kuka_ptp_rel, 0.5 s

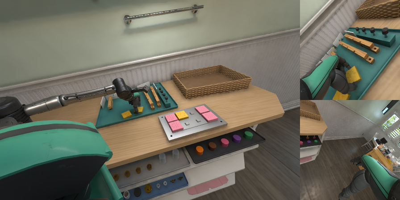R joints 92 78 -35 112 -94 102 -151, 444 -358 293, 0 0 -100, 100 0 0, 96, tips 15 -12 123, 21 106 124, 4 106 125, -13 107 122, -28 104 102. L joints 91 112 -88 122 55 -62 64, 400 532 21, 1 1 -100, -74 -67 -2, 28, tips 15 -16 124, 15 -74 125, 6 -44 70, -9 -41 63, -21 -39 57. Torso joints 191. Base. Head 48 25. Camera 146 69 398, 51 68 -54, 73 -66 -14

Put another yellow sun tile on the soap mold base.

R: PTP_REL {A1 0.13, A2 -0.17, A3 0.00, A4 -0.14, A5 -0.09, A6 0.15, A7 -0.04}
L: PTP_REL {A1 3.15, A2 -1.57, A3 8.35, A4 0.79, A5 6.22, A6 -10.18, A7 -2.97}
L: GRIP(12.4)
L: SET_thumb({thumb_x 0.1, thumb_y -1.0, thumb_z -0.1})
L: SET_index({index_x -0.1, index_y 1.5, index_z 0.4})
L: SET_middle({middle_x 0.0, middle_y -0.1, middle_z -4.1})
L: SET_ring({ring_x -0.5, ring_y 0.1, ring_z -2.9})
L: SET_little({little_x -0.5, little_y -0.8, little_z -3.2})
